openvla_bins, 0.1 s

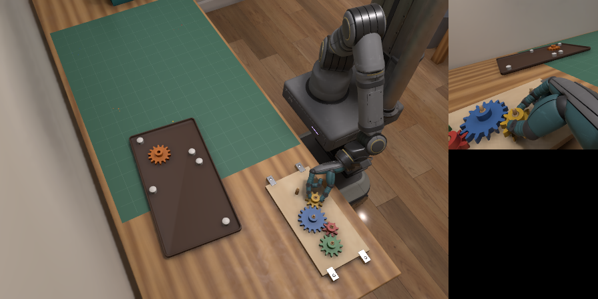R 256 131 1086, -25 97 6, -95 -26 18, 10, tips 14 23 104, 14 54 105, 6 38 53. Base. Camera 1010, -1 -56 -83

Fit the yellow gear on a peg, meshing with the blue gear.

128 128 128 128 128 128 47 128 126 128 128 130 128 128 128 128 128 128 128
